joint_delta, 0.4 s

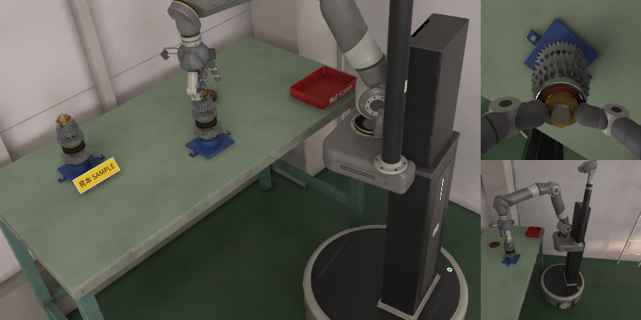R joints -27 17 -3 91 -24 85 64, 548 224 204, 0 0 -100, 42 -91 0, 23, tips 0 -24 157, 30 95 176, 0 22 159, -30 100 175. Torso joints 671. Base. Camera -527 1307 1094, 52 -59 -61, -80 -59 -11

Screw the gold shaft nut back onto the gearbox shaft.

R490500488500502500589486t500519489i500500500m500470482r500500500 B500500500
